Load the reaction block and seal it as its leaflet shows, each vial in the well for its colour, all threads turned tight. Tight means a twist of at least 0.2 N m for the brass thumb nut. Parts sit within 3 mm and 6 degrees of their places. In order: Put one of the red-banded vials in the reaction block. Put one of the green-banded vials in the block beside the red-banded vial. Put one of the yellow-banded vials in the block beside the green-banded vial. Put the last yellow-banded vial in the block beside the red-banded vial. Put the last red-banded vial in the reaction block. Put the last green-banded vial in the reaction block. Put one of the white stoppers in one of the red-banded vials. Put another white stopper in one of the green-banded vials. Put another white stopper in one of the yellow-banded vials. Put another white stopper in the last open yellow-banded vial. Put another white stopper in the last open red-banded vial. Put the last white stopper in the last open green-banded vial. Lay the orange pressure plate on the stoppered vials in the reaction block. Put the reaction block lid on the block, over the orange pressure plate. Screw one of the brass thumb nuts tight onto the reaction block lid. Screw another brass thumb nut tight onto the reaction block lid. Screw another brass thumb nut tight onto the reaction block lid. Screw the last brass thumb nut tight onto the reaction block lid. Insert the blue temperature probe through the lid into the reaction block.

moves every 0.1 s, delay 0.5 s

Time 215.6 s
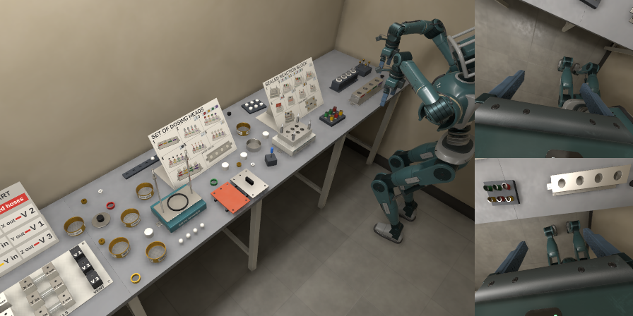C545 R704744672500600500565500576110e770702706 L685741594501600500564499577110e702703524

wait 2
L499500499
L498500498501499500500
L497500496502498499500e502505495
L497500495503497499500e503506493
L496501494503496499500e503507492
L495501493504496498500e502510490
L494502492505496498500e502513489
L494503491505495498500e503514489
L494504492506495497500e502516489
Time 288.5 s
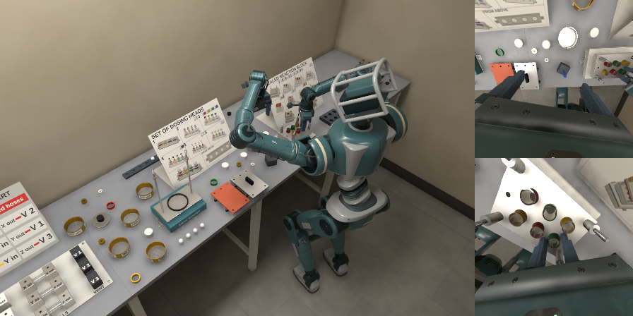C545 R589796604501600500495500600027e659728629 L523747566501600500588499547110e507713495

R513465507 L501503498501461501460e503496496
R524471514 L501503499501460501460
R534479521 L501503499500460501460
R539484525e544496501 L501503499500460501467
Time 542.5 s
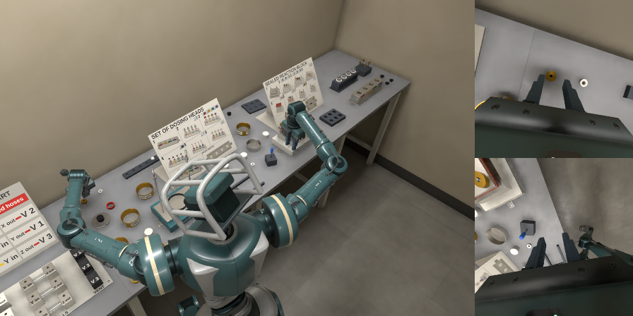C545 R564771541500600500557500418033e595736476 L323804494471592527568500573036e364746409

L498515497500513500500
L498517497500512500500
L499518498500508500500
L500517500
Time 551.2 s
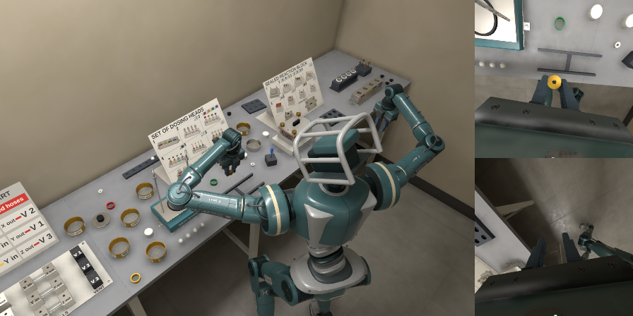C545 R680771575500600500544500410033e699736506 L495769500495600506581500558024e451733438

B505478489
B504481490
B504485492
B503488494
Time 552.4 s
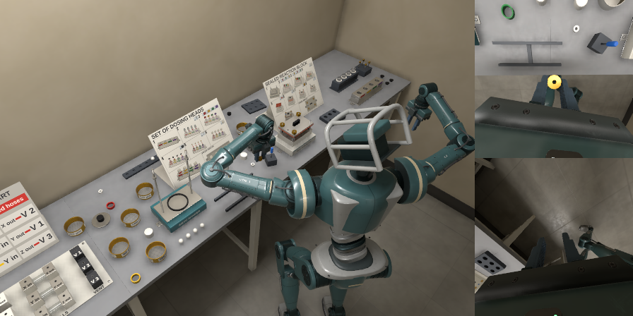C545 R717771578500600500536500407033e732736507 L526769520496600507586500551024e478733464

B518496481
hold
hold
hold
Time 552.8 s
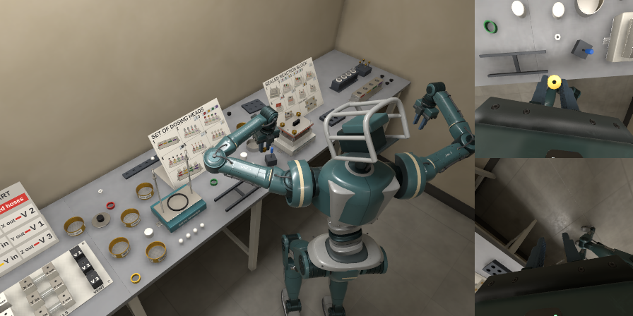C545 R729771580500600500528500404033e737736508 L534769539497600507590500543024e480733482

hold
hold
hold
L510501510502497501500
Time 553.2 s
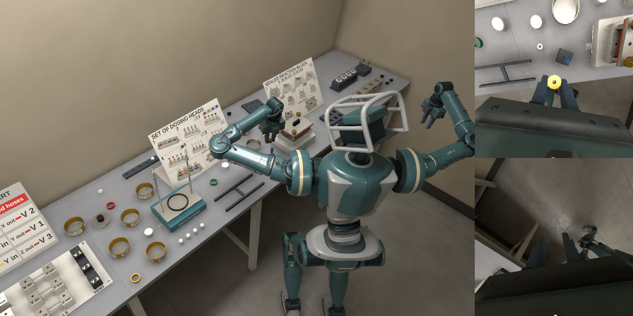C545 R736771581500600500523500403033e742736509 L539769550497600507592500538024e484733501

L521502521503495501500
L531503529504493502500
L536503534505491502500
L538503537506490502500
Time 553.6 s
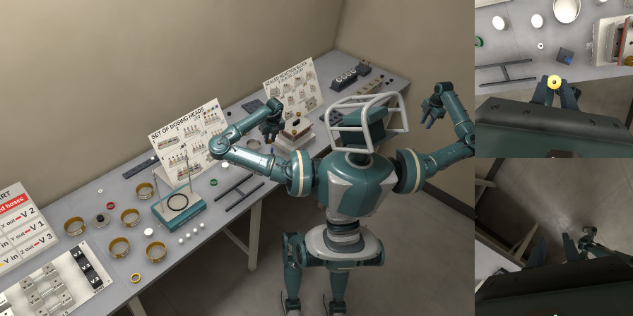C545 R736771581500600500523500403033e741736508 L539769549497600507592500539024e484733500

L538503538506490503500
L538503538506490503500e539489539
L538503537506490503500e542489535
L538503538506490503500
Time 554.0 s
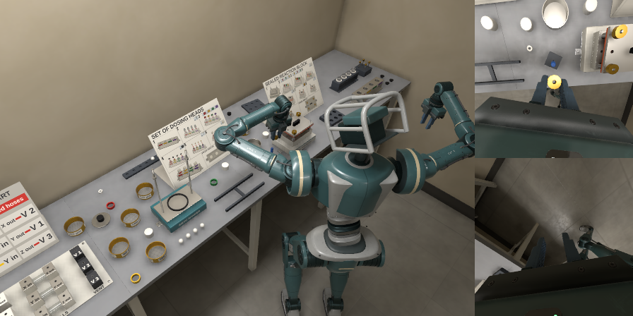C545 R736770581500600500523500403033e742736509 L549770559493599511588501547024e489731511

L539503538506490504500
L539503538505490504500
L538503538505490504500
L536503536505491504500
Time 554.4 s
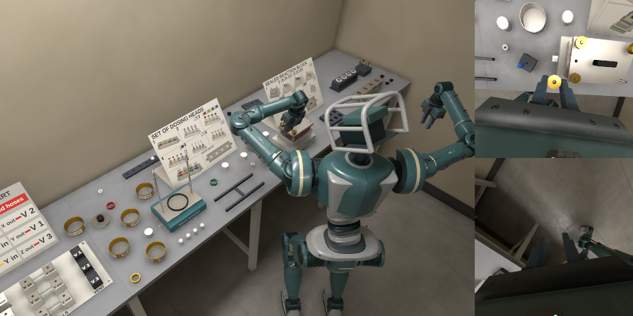C545 R736770581500600500523500403033e742736509 L565772576486597518580501560024e504726530

L534503534505491505500
L526502527504493504500
L518501518503496502500
L508500510502498501500
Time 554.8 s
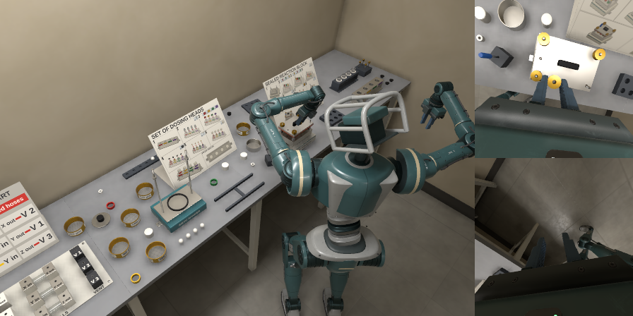C545 R736771581500600500523500403033e742736509 L582773592477595522570501572024e526724543

hold
hold
hold
hold
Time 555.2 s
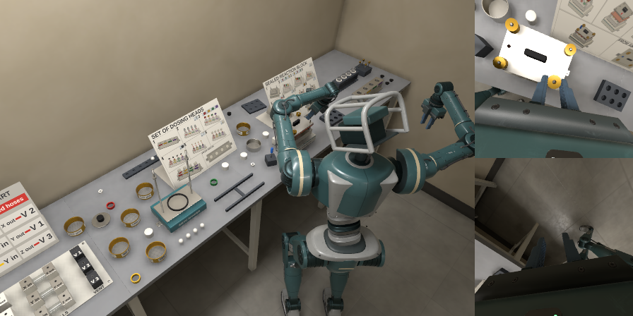C545 R736771581500600500523500403033e742736509 L595774605468592524561501579024e549725550

hold
hold
hold
L500501499
L500503499
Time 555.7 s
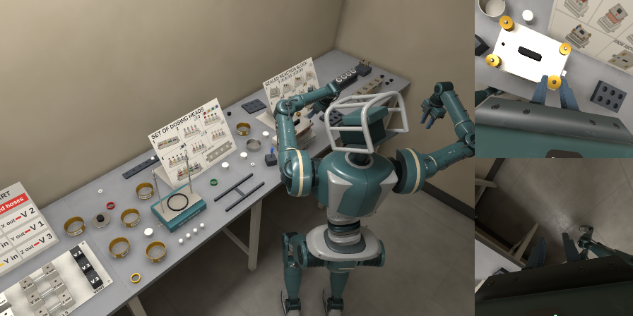C545 R736771581500600500523500403033e742736509 L596774607467591525560500580024e553725550

L501505499
L502505498
L502506498
L501506499
L501505499
L501505499
L501506499
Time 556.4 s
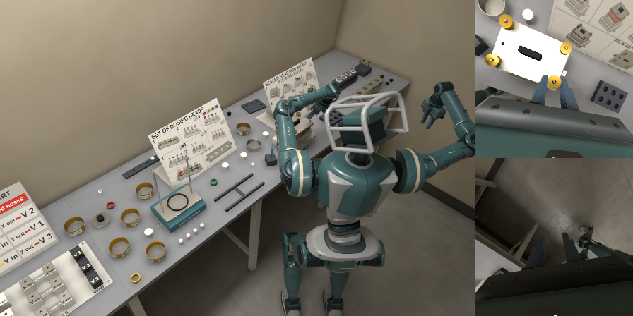C545 R736771581500600500523500403033e742736509 L596775607467591525560500580024e553726550

L500506500
L500500500
L499497500
hold
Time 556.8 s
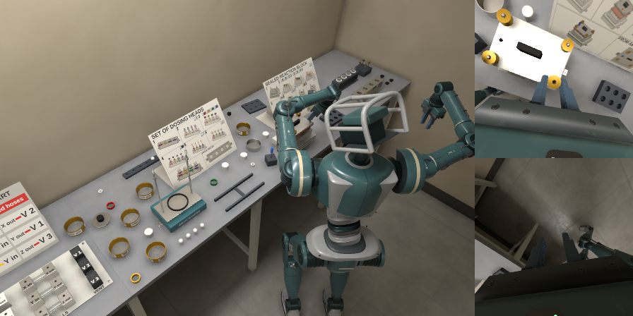C545 R736771581500600500523500403033e742736509 L597778606467591525560500580024e553727550

hold
hold
hold
L498494501499499500500
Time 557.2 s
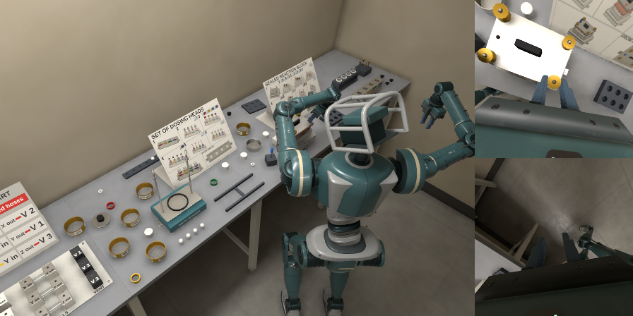C545 R736771581500600500523500403033e742736509 L597779606467591525560500580024e553728551

L497489502
L497488502
L498491502
L499495501
L500498500
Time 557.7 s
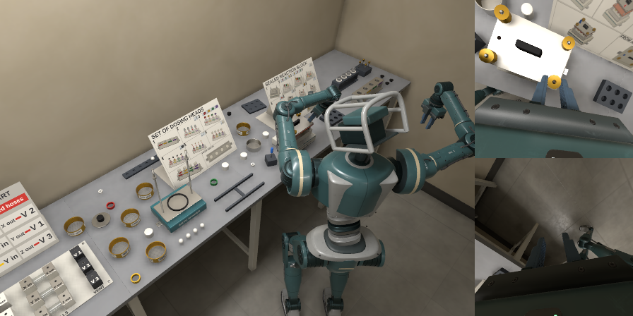C545 R736771581500600500523500403033e742736509 L597779606467591524560500580024e553728550

hold
hold
L502504499502500501500
L504508498503500502500
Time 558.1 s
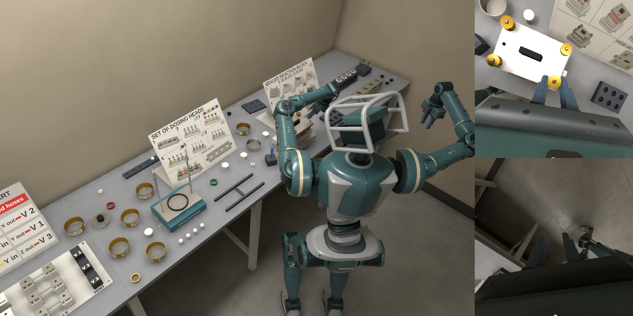C545 R736771581500600500523500403033e742736509 L596774607467592523559500581023e553726550

L504509498502500502500
L502508499501500502500
L501505499501500501500
hold
hold
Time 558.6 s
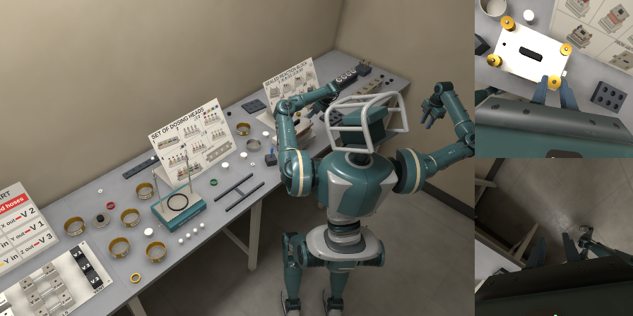C545 R736770581500600500523500403033e742736509 L596775607467591525559500581023e553726550

hold
L500501500
L500503500
L500505500
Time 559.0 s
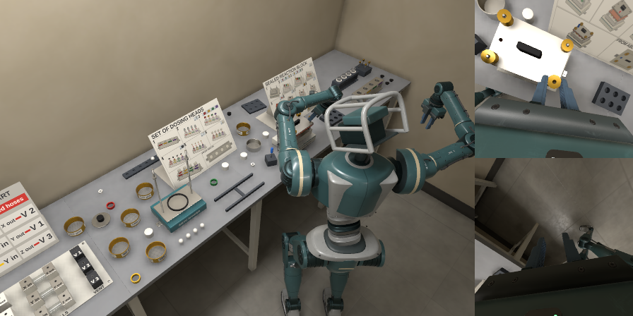C545 R736771581500600500523500403033e742736509 L597778606464590527559499581023e554727550

L500505500
L500506500
L500506500
L500506500
L500505500
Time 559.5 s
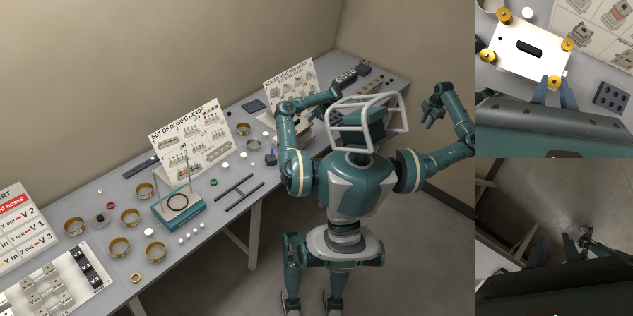C545 R736771581500600500523500403033e742736509 L597779606464590527559499581023e554727550

L499504500
hold
L500500500
hold
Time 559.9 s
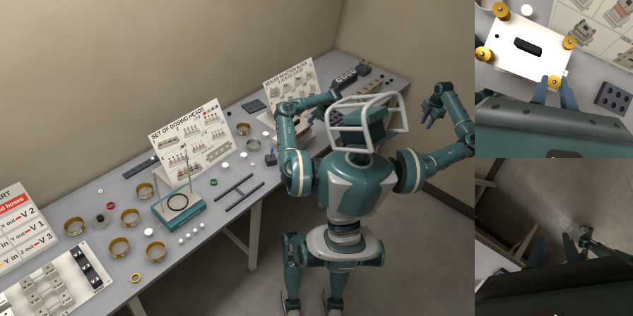C545 R736771581500600500523500403033e742736509 L597781606464590527559499581023e554728551

hold
hold
hold
hold
L499500500500500500510
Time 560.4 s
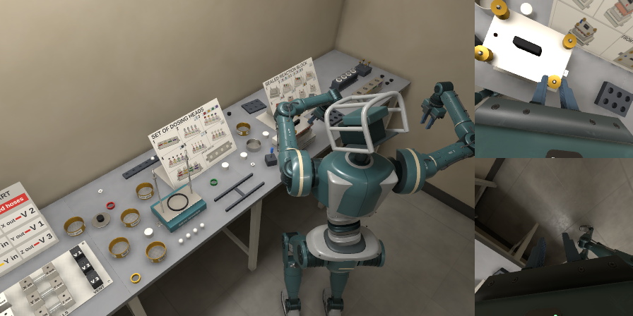C545 R736771581500600500523500403033e742736509 L597782606465590527559499580023e554729551

hold
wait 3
L500500500498500498500
L500501500495500494500
L500501500493500491500
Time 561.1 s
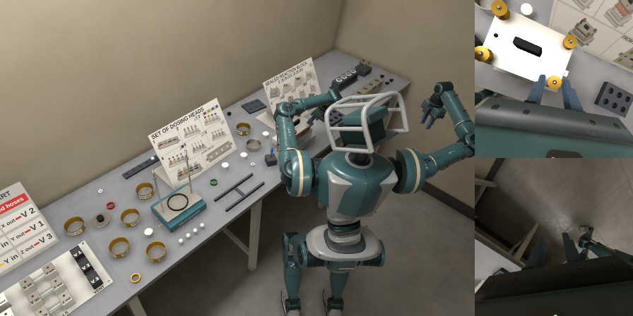C545 R736770581500600500523500403033e742736509 L597782606465590527559499580033e554729551

L499501501492500489500
L500501500491500488500
L500501500491500488500
L500501500491500489500
L500500500491500489500
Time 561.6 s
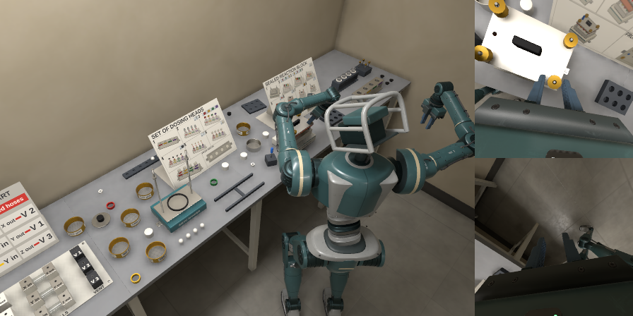C545 R736771581500600500523500403033e742736509 L597782606470593522559500580033e553729551

L500500500493500491500
L500500500495500494500
L500500500497500496500
hold
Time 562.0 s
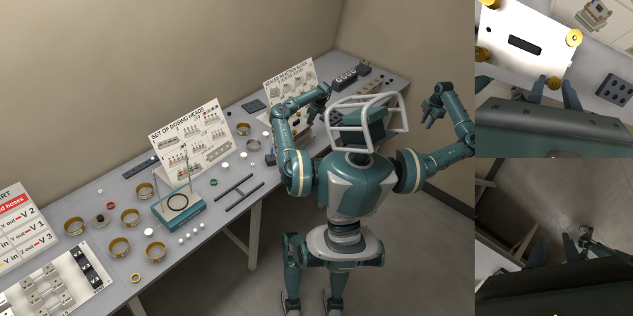C545 R736770581500600500523500403033e742736509 L597783606487599510559500580033e548732551

hold
hold
hold
hold
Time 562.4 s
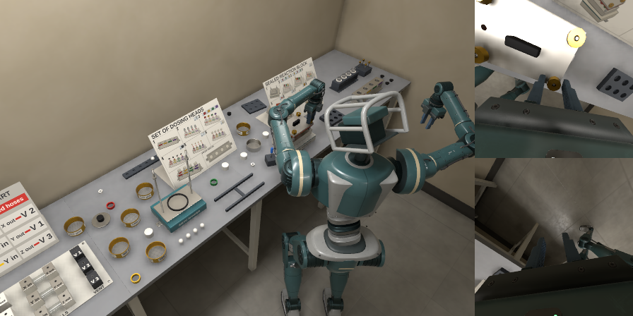C545 R736771581500600500523500403033e742736509 L597783606499600500559500580033e547735551

hold
L501500500
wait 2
L500500500500477500500
L500500500499453500500
L500500500499444500500
L500500500499444500500
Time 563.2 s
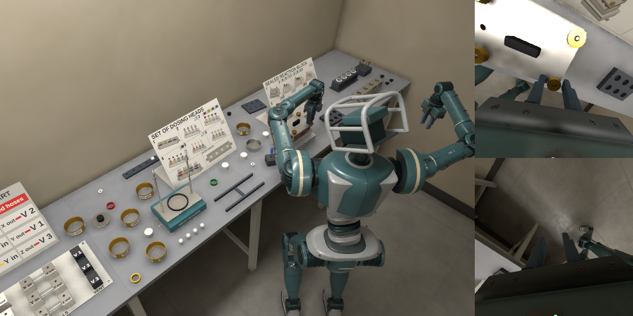C545 R736771581500600500523500403033e742736509 L597783606500600500559500580033e546735551

L500500500500444500500
L500500500500443500500
L500500500499445500500
L500500500499444500500
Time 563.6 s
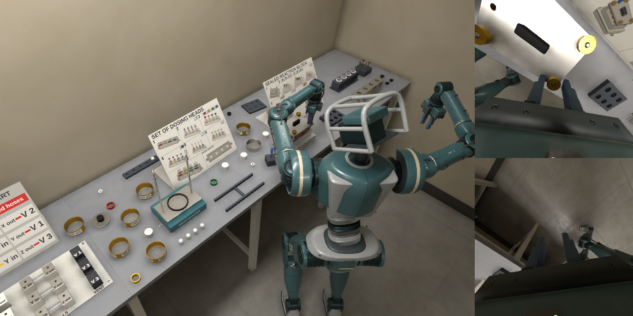C545 R736770581500600500523500403033e742736509 L597783606500600500529500596033e547735551

L500500500500443500500
L500499500500447500485
L500499500500468500500
L500500500500489500500
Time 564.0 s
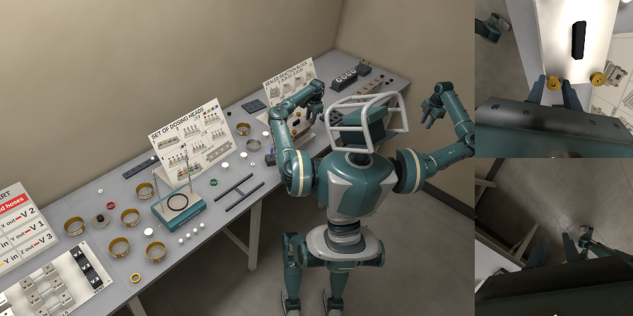C545 R736771581500600500523500403033e742736509 L597783606500600500448500585033e547734551

hold
L499501500500504500500
L499501500500522500492
L499501500500542500500
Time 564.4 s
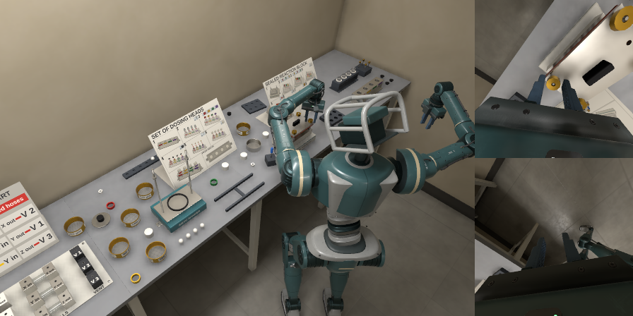C545 R736770581500600500523500403033e742736509 L597783606500600500402500519030e547734551

L499501500501552500500
L499501500501553500500
L499501500501554500500
L499501500501553501500
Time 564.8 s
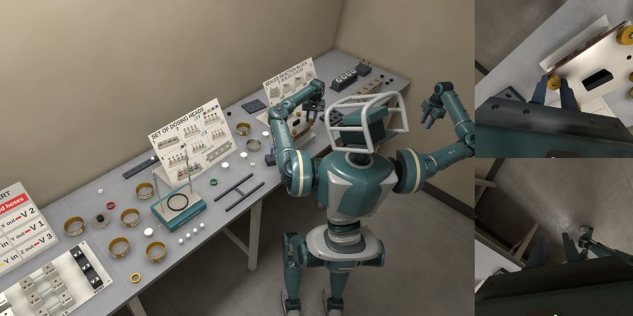C545 R736771581500600500523500403033e742736509 L598783606500600500401500511025e547734551

L499501500501554501500
L499501500501553501500
L499501500501554500500
L499501500501554500500
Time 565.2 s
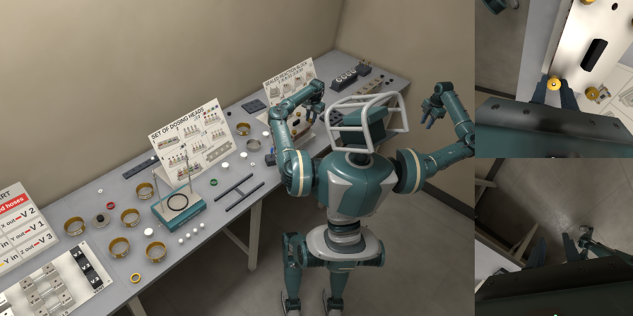C545 R736771581500600500523500403033e742736509 L598783606501600500431500573025e546734551

L499501500501552500500
L499501500501553500500
L499501500501553500500
L499501500501553500500
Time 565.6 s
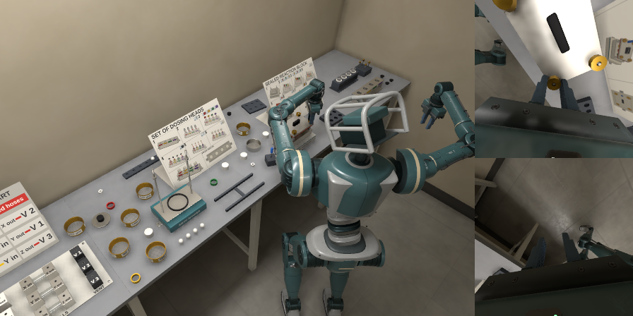C545 R736771581500600500523500403033e742736509 L598783606500600500504500600025e547735551

L499501500501553500500
L499501500501553500500
L499501500500553500500
L499501500500550501500
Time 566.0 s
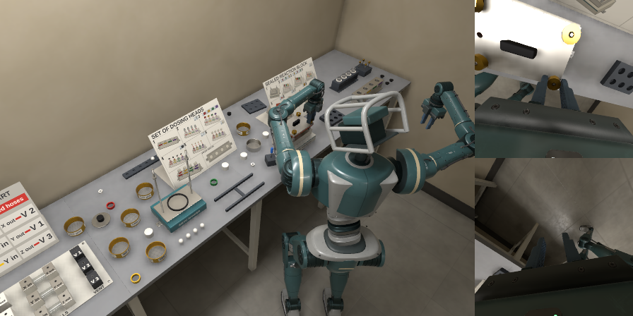C545 R736771581500600500523500403033e742736509 L598783606500600500575500566025e546736551

L499501500501531501500
hold
hold
hold
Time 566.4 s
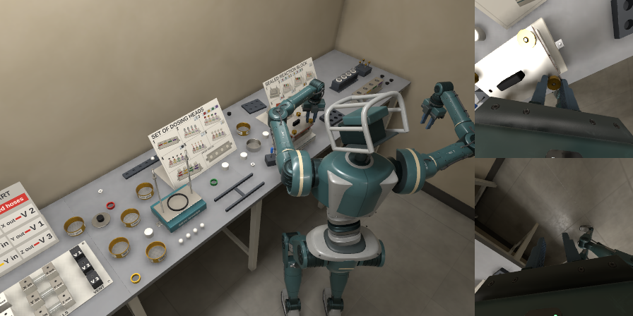C545 R736771581500600500523500403033e742736509 L598783606500600500600500493025e546736551

L499500500500500500510
L499500500500500500508
hold
hold
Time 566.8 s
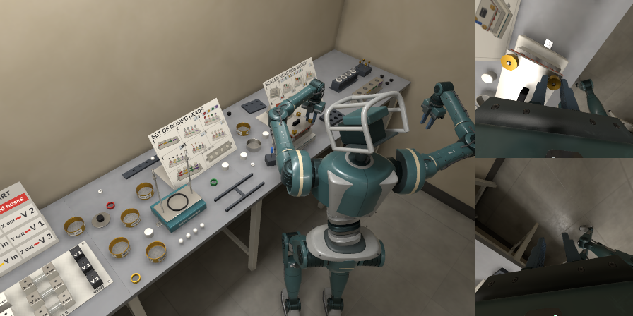C545 R736771581500600500523500403033e742736509 L598783606500600500585500447025e546736551

L501500500500486500500
L501500500499463500500
L500500500499447500500
L500500500499441500500
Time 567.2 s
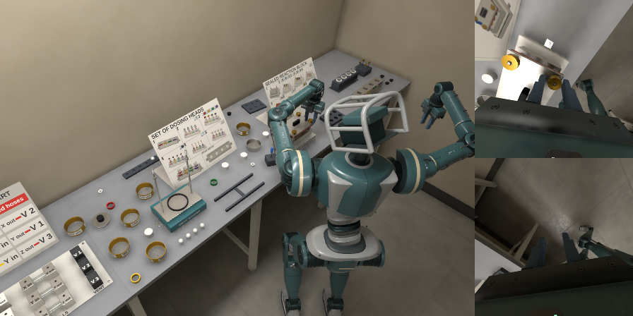C545 R736771581500600500523500403033e742736509 L597783606500600500585500447033e546736551

L500500500500442500500
L500500500500442500500
L500500500499441500500
L500500500499440500500
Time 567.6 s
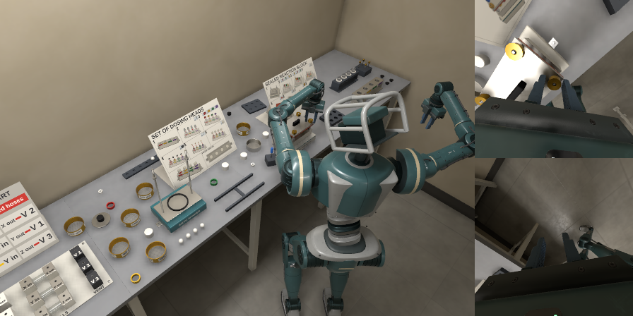C545 R736770581500600500523500403033e742736509 L597783606500600499598500481033e546736551

L500500500500442500500e500495500
L500500500500441500500
L500499500499442499500
L500500500499442499500
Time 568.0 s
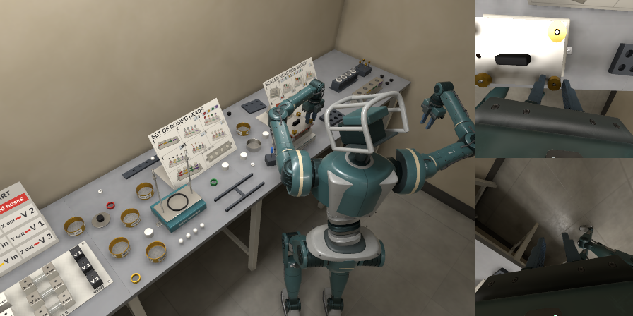C545 R736770581500600500523500403033e742736509 L597783606500600500577500564033e546736551

L500500500500441500500
L500500500499441500500
L500500500499441500500
L500500500499441500500
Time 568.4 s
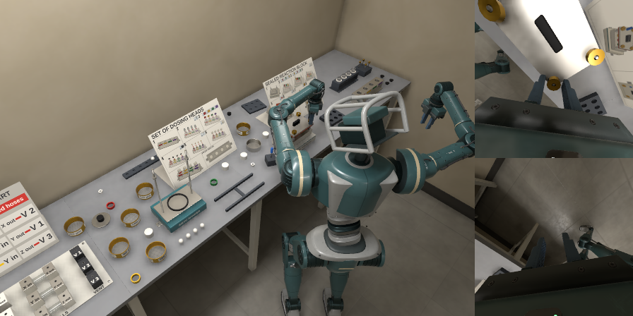C545 R736770581500600500523500403033e742736509 L597783606500600500499500600033e547735551

L500500500500441500500
L500500500500442500500
L500500500499441500500
L500500500499442500500
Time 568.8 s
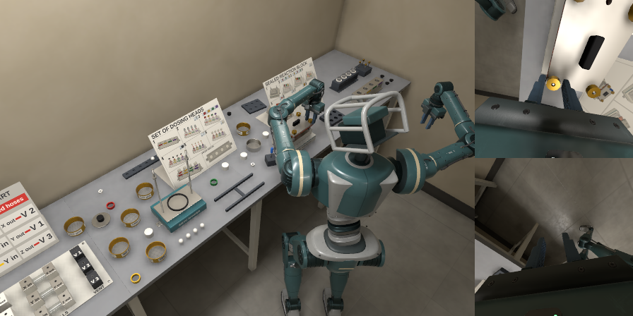C545 R736771581500600500523500403033e742736509 L597783606500600499422501563033e546734551

L500500500499441500500
L500500500499441500500
L500500500499441500500
L500500500499441500500e501493499
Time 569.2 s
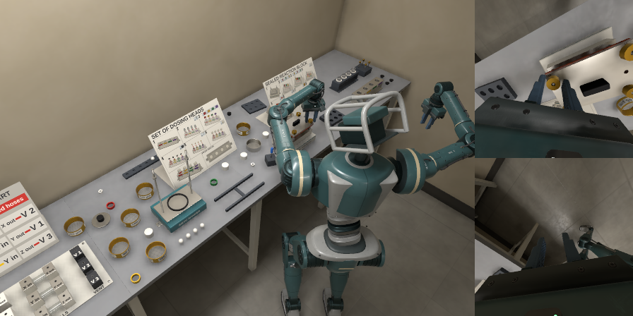C545 R736771581500600500523500403033e742736509 L597783606500600500402500480033e546734551

L500500500499440500500
L500499500500442500500
L500500499500454500486
L500500500499478500500
